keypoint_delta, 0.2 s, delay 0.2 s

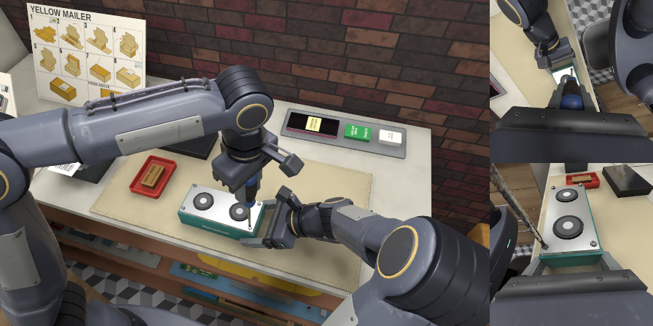R -12 716 373, -77 58 27, 33 0 94, 90. L -16 519 341, 0 100 0, -69 0 -72, 29. Base. Camera 1542, -3 79 61, 100 4 0

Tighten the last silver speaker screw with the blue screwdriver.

R499500500505501509497501490 L499500499537501516465501486 B500500500
